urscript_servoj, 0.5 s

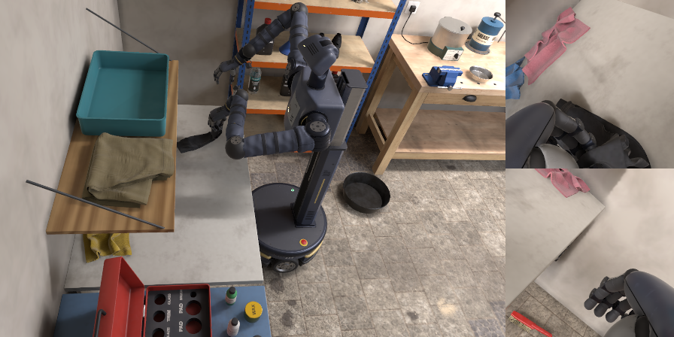R joints 14 120 -48 127 52 -10 55, 395 -441 895, 9 1 -100, 99 10 9, 55, tips 15 12 124, 21 82 125, 4 82 125, -13 82 122, -27 84 109. L joints 79 6 -88 107 47 -96 93, 444 -91 883, -8 0 -100, -99 9 8, 5, tips 15 -39 123, 21 -59 125, 4 -58 125, -12 -54 122, -27 -55 110. Torso joints 630. Base. Camera 598 1382 2204, -17 -66 -73, -99 10 13
servoj([0.2448, 2.1005, -0.8393, 2.2143, 0.9065, -0.1759, 0.9554]) # right
rq_move(109) # right
set_thumb([0.015, 0.012, 0.124]) # right
set_index([0.021, 0.082, 0.125]) # right
set_middle([0.004, 0.082, 0.125]) # right
set_ring([-0.013, 0.082, 0.122]) # right
set_little([-0.027, 0.084, 0.109]) # right
servoj([1.3740, 0.1066, -1.5346, 1.8739, 0.8171, -1.6804, 1.6155]) # left
rq_move(242) # left
set_thumb([0.015, -0.039, 0.123]) # left
set_index([0.021, -0.059, 0.125]) # left
set_middle([0.004, -0.058, 0.125]) # left
set_ring([-0.012, -0.054, 0.122]) # left
set_little([-0.027, -0.055, 0.110]) # left
set_torso([0.630])
set_base([0.000, 0.000, 0.0000])

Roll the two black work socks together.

servoj([0.2452, 2.0988, -0.8402, 2.2137, 0.9057, -0.1763, 0.9552]) # right
set_index([0.021, 0.082, 0.126]) # right
servoj([1.3610, 0.0726, -1.4557, 1.6498, 0.9947, -1.7028, 1.5961]) # left
rq_move(255) # left
set_thumb([0.017, -0.058, 0.115]) # left
set_index([0.020, -0.047, 0.121]) # left
set_middle([0.004, -0.053, 0.123]) # left
set_ring([-0.012, -0.053, 0.122]) # left
set_base([0.000, 0.000, -0.0001])
